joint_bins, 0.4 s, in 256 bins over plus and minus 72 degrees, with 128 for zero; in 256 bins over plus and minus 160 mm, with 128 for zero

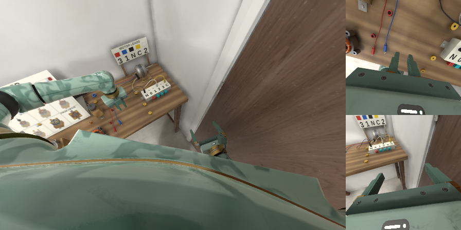R joints -37 -2 -10 119 56 -23 114, 311 -98 131, 84 42 -34, 49 -86 15, 110. L joints 41 63 -69 100 89 -84 -67, 366 367 92, -4 0 -100, 78 -62 -3, 22. Torso joints 457. Base. Camera 93 12 673, 43 9 -90, 19 -98 0

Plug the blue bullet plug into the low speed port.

128 128 128 128 128 128 128 255 122 132 132 108 164 131 88 52 128 128 128 128
